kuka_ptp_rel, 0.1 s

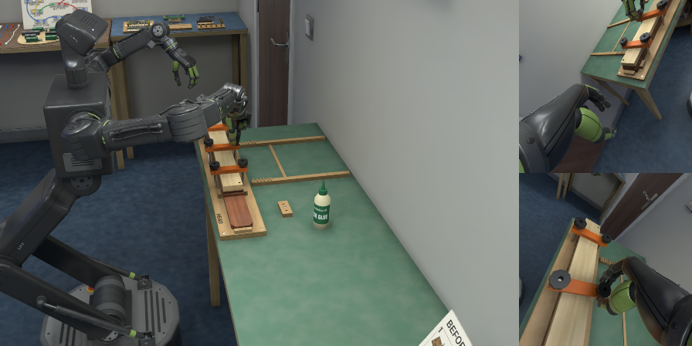R joints 107 28 -105 92 114 -48 -15, 493 -2 104, 0 -1 -100, 31 95 -1, 24, tips 14 26 124, 23 66 125, 6 66 125, -10 41 57, -21 40 52. L joints 144 98 -118 107 105 -82 -22, 370 437 151, 0 0 -100, -82 58 0, 37, tips 15 -21 124, 23 -73 125, 6 -73 125, -10 -40 66, -22 -39 60. Torso joints 339. Base. Camera 234 -1685 916, 17 86 -48, 98 -20 0

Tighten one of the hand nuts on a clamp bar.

R: PTP_REL {A1 3.40, A2 -1.00, A3 -3.75, A4 2.77, A5 -6.38, A6 2.25, A7 14.45}
R: GRIP(9.5)
L: GRIP(36.8)
